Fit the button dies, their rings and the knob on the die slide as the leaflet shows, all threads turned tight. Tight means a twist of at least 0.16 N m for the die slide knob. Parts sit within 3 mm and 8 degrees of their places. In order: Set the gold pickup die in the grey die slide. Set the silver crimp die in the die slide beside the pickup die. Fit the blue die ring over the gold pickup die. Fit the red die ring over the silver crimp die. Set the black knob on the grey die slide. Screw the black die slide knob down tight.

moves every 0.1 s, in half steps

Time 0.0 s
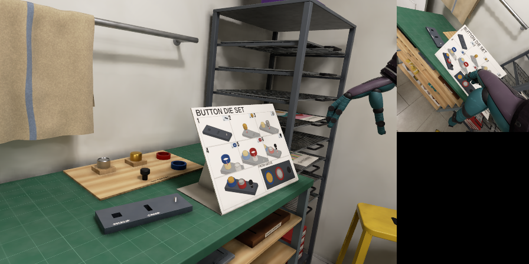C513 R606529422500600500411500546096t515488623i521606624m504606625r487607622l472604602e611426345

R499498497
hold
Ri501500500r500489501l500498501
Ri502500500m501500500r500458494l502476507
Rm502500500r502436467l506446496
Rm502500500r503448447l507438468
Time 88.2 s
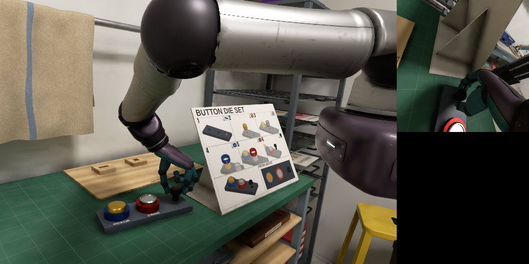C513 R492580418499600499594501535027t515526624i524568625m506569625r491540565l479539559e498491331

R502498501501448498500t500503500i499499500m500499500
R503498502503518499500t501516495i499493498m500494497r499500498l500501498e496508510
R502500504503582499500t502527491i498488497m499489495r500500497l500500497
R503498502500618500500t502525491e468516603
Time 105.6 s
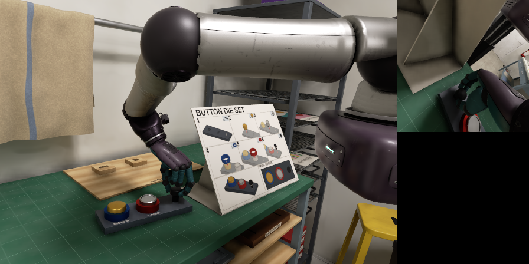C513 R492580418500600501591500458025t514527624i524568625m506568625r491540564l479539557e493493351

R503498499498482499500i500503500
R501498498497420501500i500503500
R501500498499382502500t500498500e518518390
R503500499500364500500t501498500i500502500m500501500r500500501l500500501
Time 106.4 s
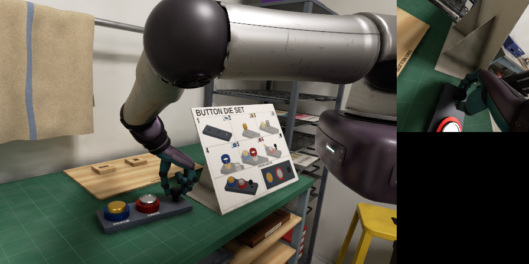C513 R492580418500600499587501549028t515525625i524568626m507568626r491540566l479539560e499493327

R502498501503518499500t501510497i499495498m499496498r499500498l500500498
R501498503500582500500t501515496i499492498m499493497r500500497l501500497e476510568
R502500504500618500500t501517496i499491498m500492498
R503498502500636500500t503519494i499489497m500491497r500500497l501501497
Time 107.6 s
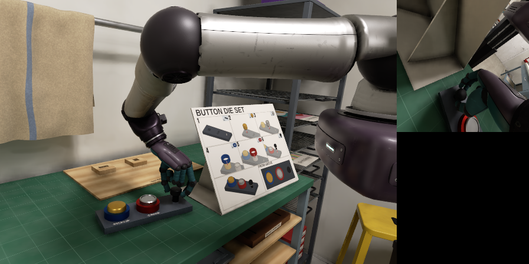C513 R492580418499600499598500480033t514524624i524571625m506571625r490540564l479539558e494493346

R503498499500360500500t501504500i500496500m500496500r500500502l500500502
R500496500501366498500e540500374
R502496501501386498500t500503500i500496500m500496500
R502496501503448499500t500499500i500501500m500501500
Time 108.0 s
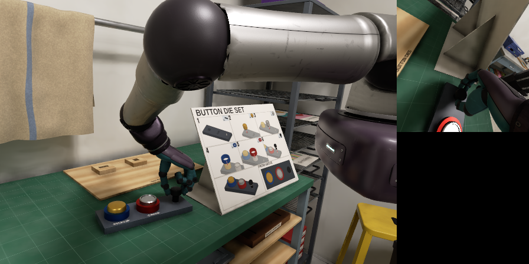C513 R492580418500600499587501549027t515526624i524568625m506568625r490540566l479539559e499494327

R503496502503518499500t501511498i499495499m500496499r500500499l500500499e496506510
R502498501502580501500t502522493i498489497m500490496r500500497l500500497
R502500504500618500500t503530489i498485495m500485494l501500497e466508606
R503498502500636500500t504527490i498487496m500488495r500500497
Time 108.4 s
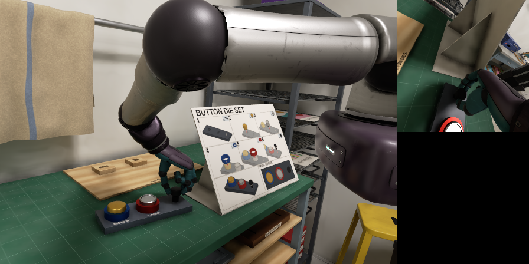C513 R492580418499600500596501528023t514529623i524567625m506567624r490540563l479539557e497494332

R503498502498642499500t503520494i499490497m500490497l501500499
R503498502498634499500t501506498i499497499m500497499r500500501l499500500e479492626
R503498502498618499500t500499500i500502500m500501500l499500501
R503498502498584499500t500497500i500504500m500503500
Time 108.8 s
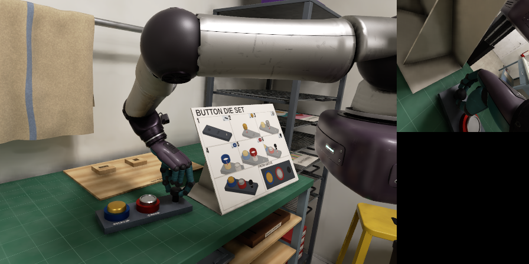C513 R492580418500600501591500458025t513527623i524567625m507567625r490540563l478539557e493493351

Rt501497500m500503500
hold
Rm500502500
R501500498499504502500t501498500i500501500r500500501l501500501
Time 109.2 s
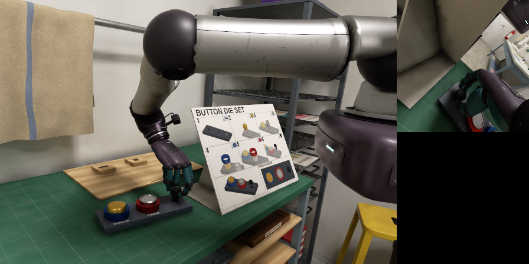C513 R492580418500600500580500440031t514525623i524571625m507570625r490540564l478539557e493492356

Rt501497501r500500502
Ri500501501m500501501l501500502
hold
Rt500499500l500500501
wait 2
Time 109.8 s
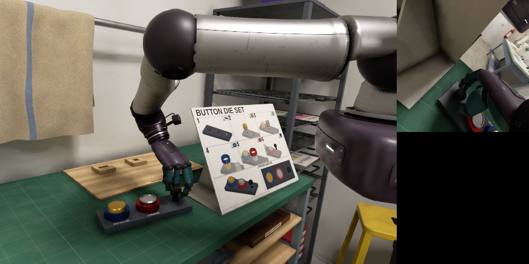C513 R492580418500600500579500439036t515521624i524572626m507572626r490540566l479539559e493492356

R502498501500468500500i500501500
R503498499500436500500
R503498499500400500500e510518409
R503498499501380498500
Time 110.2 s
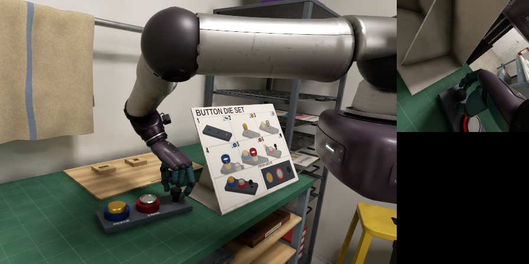C513 R492580418499600500595501469036t515521624i524573626m507572626r490540566l479539559e493493350

R503498499501368498500
R500498500501364498500t500505500i500494499m500494499e534510368
R501498498501370498500
R503496499501390498500i500494500m500494500
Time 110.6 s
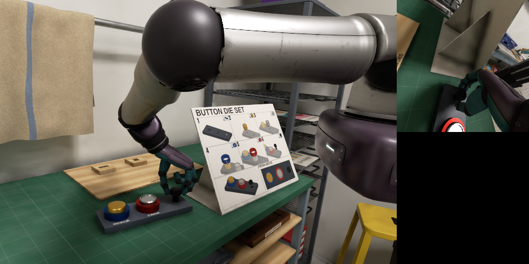C513 R492580418500600499592500539028t515525624i524568625m507568625r490540566l479539559e498495331

R502498501501452498500t500504500m499500500e517502454
R502498501500518500500t501510498i499496499m500496499r500500499l500500499
R501500503502578501500t502520494i498491497m499491496r500500497l500500497
R501500503502612501500t502521493i498490497m500489496l501500497e467506604
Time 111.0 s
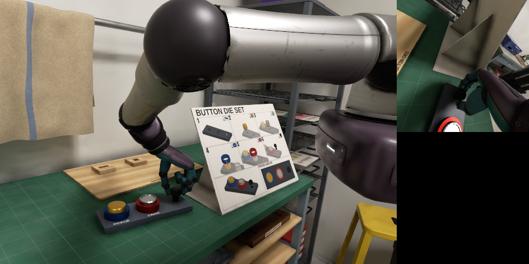C513 R492580417500600500595500532023t514528624i524567625m506566625r490540564l479539558e499494329

R502498504500630500500t503517495m500491497r500500497
R503498502500636500500t503514496i499492498m500492497l501500499e471498631
R503498502498630499500t501505499i500497499m500497499r500500501l499500500
R503498502498612499500t500499500i500501500m500501500l499500501
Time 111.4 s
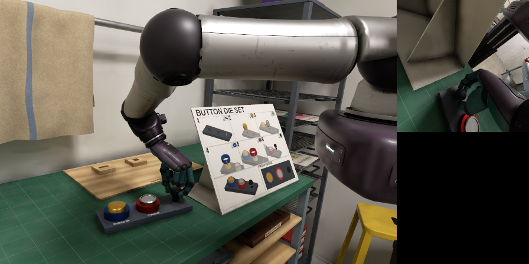C513 R492580418500600501593500464024t514527624i524567625m506566625r491540563l479539556e494494347

R503498502498552499500t500497500i500504500m500504500
R503498502498484499500t501496500i500505500m500504500e502504489
R503498499499424502500
R502498497499388502500i500502500m500502500e516520396
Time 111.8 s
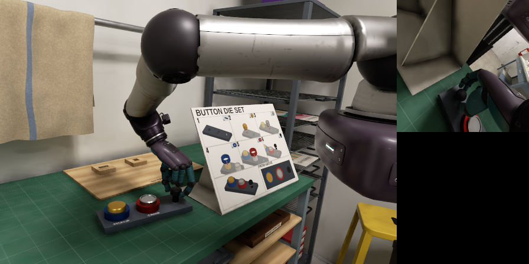C513 R492580418500600500595500469033t514523624i524572625m506570625r491540564l478539557e493493350

R501500498500372500500t501498500m500502500r500500501l501500501
R501498498500366500500t501505500i499496500m500496500r499500503l501500502
R502498501501372498500t501504500
R502496501501392498500i500496500e536498399
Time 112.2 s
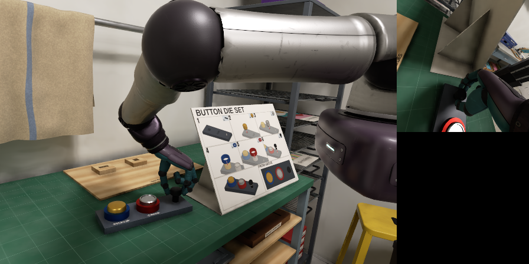C513 R492580418500600499593501537027t515526624i523569625m506568625r490540566l479539559e498495331

R502496501501452498500t500499500i500499500m500500501
R502498501501518498500t500511497i500496499m500496498r500501499l500500499
R501500503502578501500t502523493i499490497m500490496r500500497l500500497e477506566
R502500504500612500500t503529490i498486496m499486494l501500497
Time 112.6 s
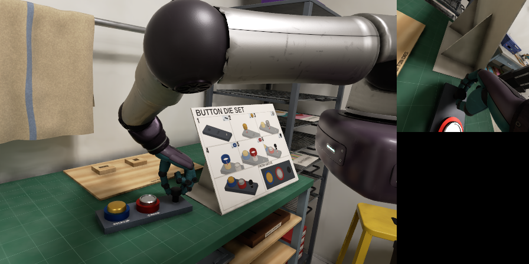C513 R492580418500600500595500531023t514528623i524567625m506567625r490540564l479539557e499495329

R503500502500630500500t504526491m499487495r500500497e469500620
R503498502498634499500t503520494i498490498m500490497
R504498500498628499500t501507498i500497499m501497499r500500501l500500501
R504498500498608499500t500499500i501501500m501502500e487490603
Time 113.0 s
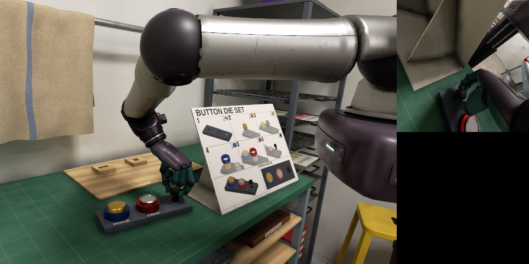C513 R492580418500600500593500463024t514528624i524567625m507567625r490540563l479539557e494494347

R504500500498550499500t500497500i500504500m500504500
R503500499498486499500i500504500
R503500499499428502500i500502500e509512434
R501498498499394502500t501499500
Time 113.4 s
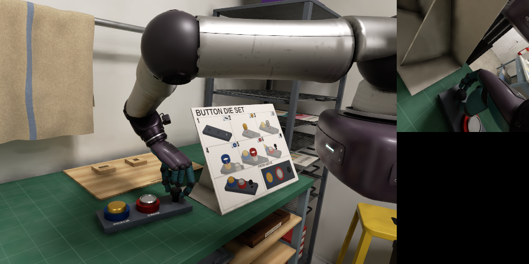C513 R492580418500600500595500468030t514525624i524571625m506570625r490540564l479539557e493494350

R503498499500376500500
R501498498500370500500t501503501i499497501m500496501r500501502l500500502e531512377
R503498499501376498500
R502496501501396498500i500496500m500496500
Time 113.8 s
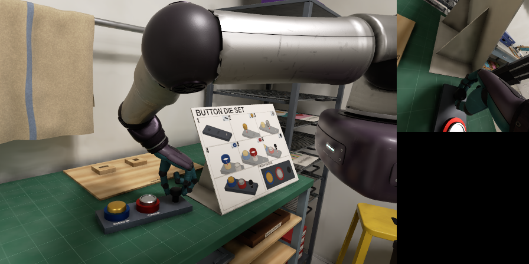C513 R492580417500600499594501534027t515526625i524569626m506568626r490540566l478539559e497495332

R502496501501454498500t501504499i500499499m500499499
R502498501503518499500t501511497i499495499m500496498r500500497l501500498
R501500503502574501500t500513496i499495499e478506564
R503500502500608500500t500509497i499496499l501500497
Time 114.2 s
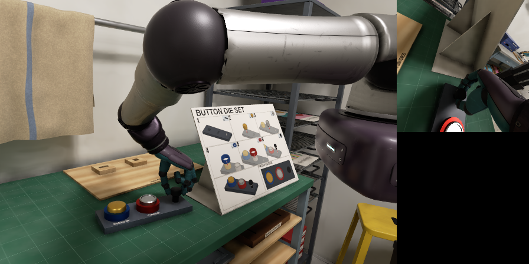C513 R492580417500600500596500528024t514528624i524568625m506568625r490540564l479539557e498495330

R503500502500624500500t501511497i499494498m500494498r500500497l501500497
R503498502498630499500t501508498i500495499m500495499r500500498l500500498e473490628
R503498502498624499500t501503500i500499500m500499500r500501500l500500501
R502498501498604499500t500499500i500502500m500502500r500500502
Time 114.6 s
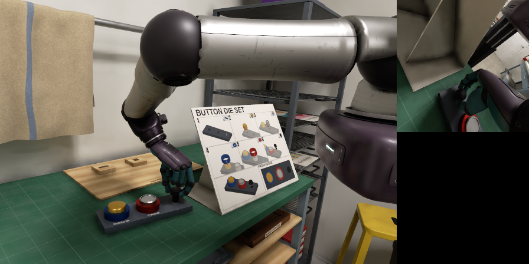C513 R492580418500600501593500462025t513527624i524567625m507567625r490541562l479539556e494494348

R503498499497544501500t501498500i500504500m500504500e496500540
R503498499499478502500t501497500i500506500m500505500
R503498499499416502500t501497500i500504500
R501498498500380500500e519516389
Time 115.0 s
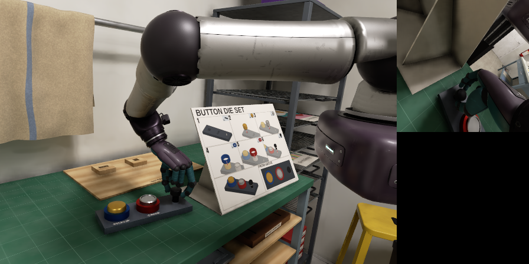C513 R492580418500600500596500472034t514524624i524573625m507572625r490540564l479539557e494494349

R501498498500362500500t500498500r500500501l500500501
R500498500500358500500t501506500i500495500m500494500r500500502l500500502e539510361
R502498501501364498500t501511500i500489500m500488500r500500502l500500502
R502496501501380498500i500489500m500488500
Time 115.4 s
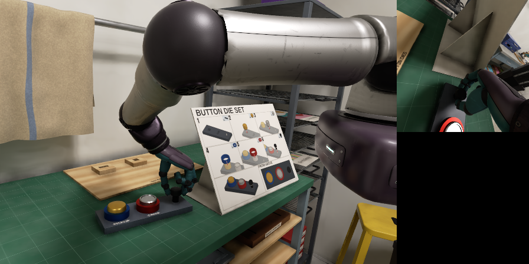C513 R492580418499600499590501544025t515527625i524567626m507567626r490540566l479539559e498495329

R503496502501416498500t500504499i500498500m500498499
R502498501503452499500t501517494i498495498m499494496r500500498l500500498
Rt502530488i498489495m499488493r500500497l501500497
Rt503533486i498486495m499486493
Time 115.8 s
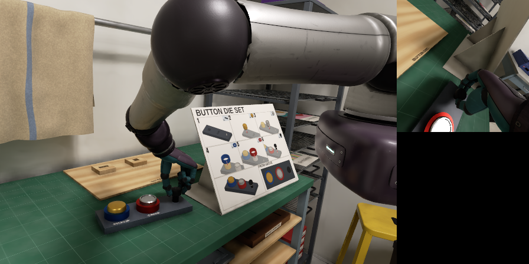C513 R492580417500600500574500567023t516529624i524567625m506567625r490540564l479539557e502494321

Rt503533487i498484495m500484493r500500497l501501497
Rr500500497
Rt502532487l500500498
Rr500500497l500500498
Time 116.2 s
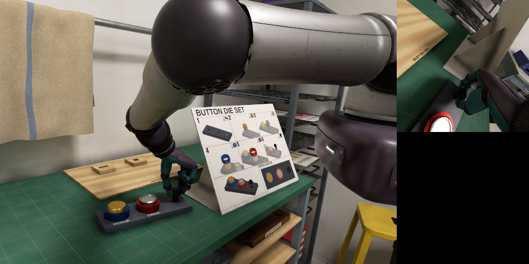C513 R492580417500600500574500567023t515529624i524566625m507566625r490540561l479540554e502494320

hold
Rr500501497l500501498
hold
hold
R503498502498510499500r499501499l500501499
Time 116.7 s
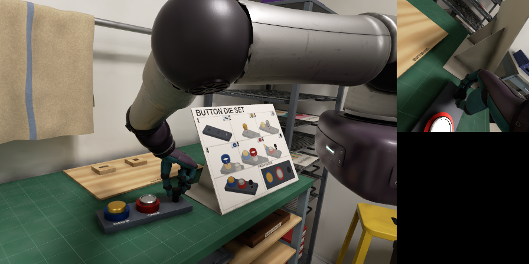C513 R492580417500600500574500567023t515529624i524566625m507566625r490541557l479541552e502494320

R503496502498524499500
R503496502498542499500e486512534
R503496502500556500500r500501499
R503496502500566500500
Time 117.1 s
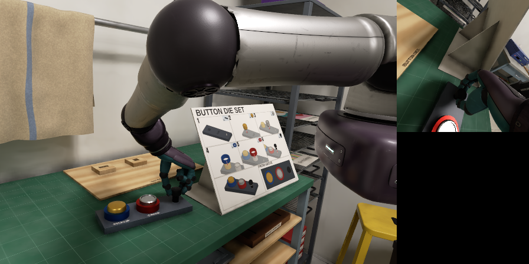C513 R492580418500600500587500550022t514529624i524566625m507567625r490542557l478542551e500495324

R503498502500570500500
R503496502500570500500
R504496500500570500500
R504496500500570500500e481500566
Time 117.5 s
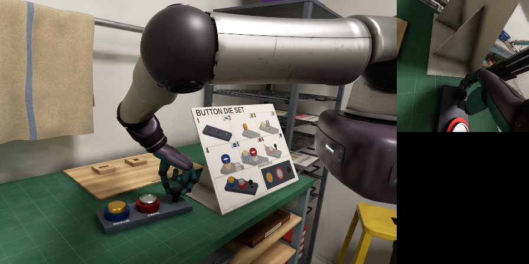C513 R492580418500600500599500514022t513529624i524566625m507567625r490542556l478542551e497495334

R504496500498572499500
R504496500498572499500
R503496499498572499500
R503496499498572499500t506533486r500501499
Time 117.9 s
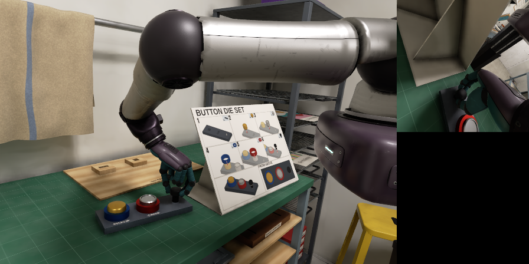C513 R492580418500600500597500476022t513529624i524566625m507567625r490542556l478542551e494495345

R503496499500570500500e492492564
R503496499499566502500
R503496499499556502500
R503496499497540501500
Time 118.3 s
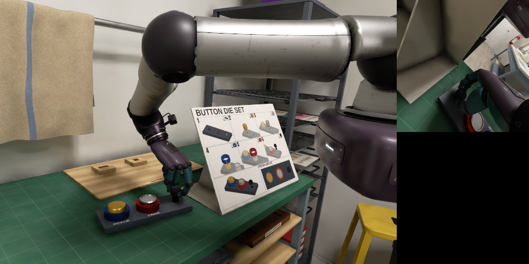C513 R492580418500600500583500445022t514529624i524566625m507567625r490543556l478542551e493493354

hold
hold
hold
hold
R503496499500500500500
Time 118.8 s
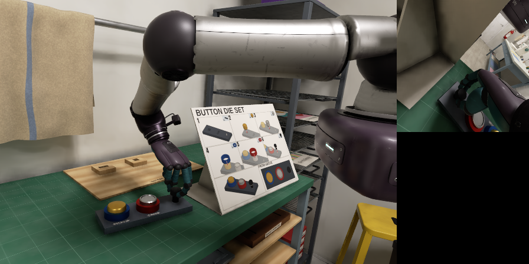C513 R492580418500600499579499439022t514529624i524566625m507567625r490543556l478542551e493493357

Rt504525491i498489497m499488496
R504496498502500501500t501509498i499496499m500496499
R502496497502496501500t500499500i500501500m500501500
R502496497502480501500t500497500i500503500m500503500
R502498497502458501500t500496500i500505500m500505500e502510463
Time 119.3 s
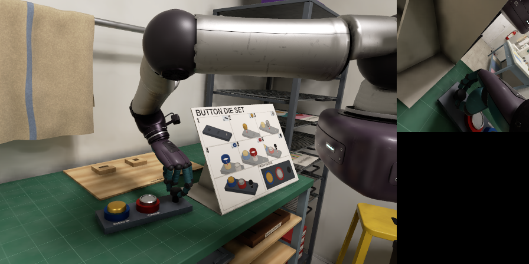C513 R492580418500600500582500443028t514525624i524568625m507569625r490543556l478542551e493492355

R501498498500428500500t500494500i500507500m500506500r500498504l500499501
R501500498500402500500t501494500i500503500m500503500r500499504l501498505e512522410
R501498498500384500500t501497500r500498507l500499504
R503498499501376498500t501500500r500500504l500499503
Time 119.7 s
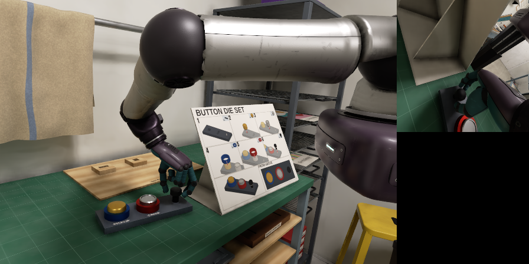C513 R492580417499600500600501491038t515520624i524572625m507573626r490541561l478540555e494495344

R503498499501372498500t500501500l500500502e536510373
R502498501501374498500r500500502
R502498501501390498500l500500502e539504397
R502496501503412499500r500500502
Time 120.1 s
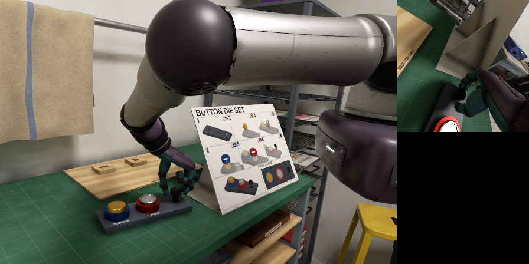C513 R492580417500600499585501553037t515521624i524572625m507573626r490541564l478540557e500495326

R502498501503444499500r500500502l500500502
R502498501503470499500
Rr500499501l501500501
Rt500506500i500494500m499493500r500499501l501499501
